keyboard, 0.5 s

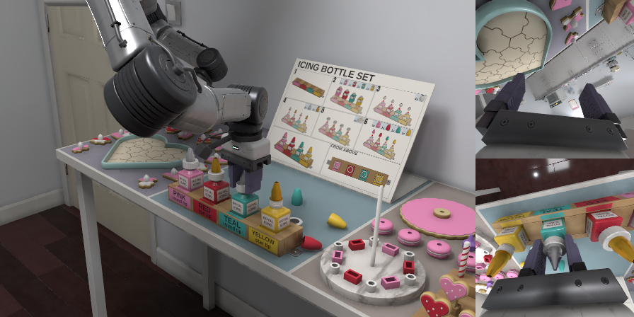R 17 464 1001, 0 100 0, -70 0 71, 34. L -164 430 1389, -53 64 -56, 14 -59 -80, 94. Base. Camera 570, 0 38 93, 100 0 0

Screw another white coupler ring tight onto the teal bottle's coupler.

R> e49 x10
